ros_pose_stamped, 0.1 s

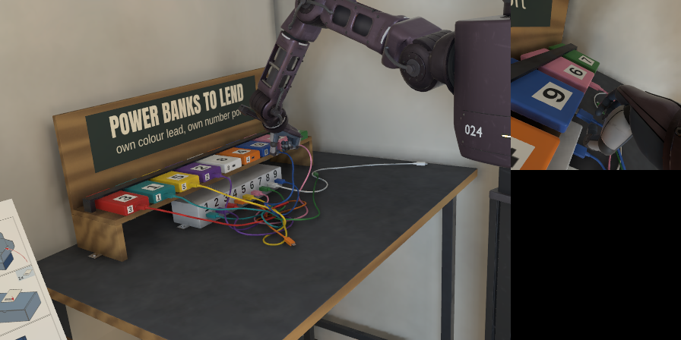R 89 -668 936, 2 -28 -96, -96 -26 5, 9, tips 15 24 91, 14 55 92, 6 37 62, -8 34 56, -18 33 50. Base. Camera 852 535 1322, -47 -83 -29, -85 51 -9
pose: {position: {x: 0.0886, y: -0.6684, z: 0.9360}, orientation: {x: 0.789, y: -0.598, z: 0.096, w: 0.106}}
gripper: {position: 0.0086}
thumb: {thumb_x: 0.0146, thumb_y: 0.0245, thumb_z: 0.0907}
index: {index_x: 0.0145, index_y: 0.0547, index_z: 0.0917}
middle: {middle_x: 0.0056, middle_y: 0.0366, middle_z: 0.0619}
ring: {ring_x: -0.0080, ring_y: 0.0335, ring_z: 0.0556}
little: {little_x: -0.0176, little_y: 0.0330, little_z: 0.0499}
base: {forward: 0.0000, left: 0.0000, turn_left: 0.000}

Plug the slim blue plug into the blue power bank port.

pose: {position: {x: 0.0875, y: -0.6688, z: 0.9315}, orientation: {x: 0.789, y: -0.598, z: 0.096, w: 0.106}}
gripper: {position: 0.0021}
thumb: {thumb_x: 0.0146, thumb_y: 0.0284, thumb_z: 0.0906}
index: {index_x: 0.0155, index_y: 0.0498, index_z: 0.0917}
middle: {middle_x: 0.0056, middle_y: 0.0374, middle_z: 0.0613}
ring: {ring_x: -0.0081, ring_y: 0.0335, ring_z: 0.0557}
little: {little_x: -0.0174, little_y: 0.0328, little_z: 0.0498}
